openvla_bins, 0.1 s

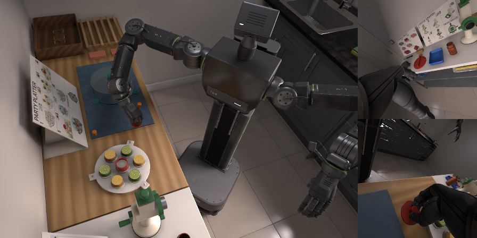R -205 8 1236, -8 61 79, 76 54 -35, 11, tips 13 26 104, 20 50 105, 6 50 105, -8 33 50, -18 33 45. L 399 248 804, -8 62 78, 52 -64 56, 81, tips 13 10 103, 18 -89 104, 3 -90 105, -11 -90 102, -24 -88 86. Base. Camera 1062, 8 -62 -78

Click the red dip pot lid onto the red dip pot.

124 140 114 127 136 137 0 128 128 128 128 128 128 128 128 128 128 128 128 128 128 128 128 128 128 128 128 128 255 128 128 128 128 128 128 128 128 128 128 128 128 128 128 128 128 128 128
